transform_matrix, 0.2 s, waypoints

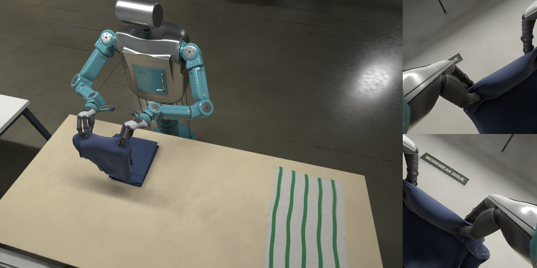R 642 -83 1139, 83 27 -49, 50 3 87, 7, tips 17 27 126, 21 48 125, 5 48 126. L 639 90 1140, 84 -24 -48, -49 1 -87, 7, tips 16 -26 124, 21 -48 125, 2 -47 125. Base. Camera 1093 566 1951, -58 -15 -80, -26 97 1
right matrix: -0.253 0.497 0.830 0.642 0.961 0.030 0.275 -0.083 0.111 0.867 -0.485 1.139; gripper: 0.007; thumb: 0.017 0.027 0.126; index: 0.021 0.048 0.125; middle: 0.005 0.048 0.126
left matrix: -0.216 -0.493 0.843 0.639 -0.970 0.013 -0.241 0.090 0.108 -0.870 -0.482 1.140; gripper: 0.007; thumb: 0.016 -0.026 0.124; index: 0.021 -0.048 0.125; middle: 0.002 -0.047 0.125
base: 0.000 0.000 0.000

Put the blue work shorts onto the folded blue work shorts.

right matrix: -0.252 0.497 0.830 0.642 0.961 0.030 0.274 -0.083 0.111 0.867 -0.485 1.140; gripper: 0.000; thumb: 0.020 0.066 0.109; index: 0.018 0.027 0.114; middle: 0.005 0.037 0.119
left matrix: -0.216 -0.493 0.843 0.639 -0.971 0.014 -0.241 0.091 0.107 -0.870 -0.481 1.141; gripper: 0.000; thumb: 0.019 -0.062 0.110; index: 0.018 -0.026 0.113; middle: 0.006 -0.036 0.119
